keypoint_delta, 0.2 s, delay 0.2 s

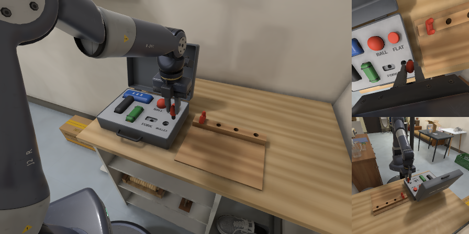R -20 388 465, 0 100 0, 92 0 -39, 20. Camera 517, -2 67 74, 100 3 0

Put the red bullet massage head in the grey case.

R472517497516499494480500509
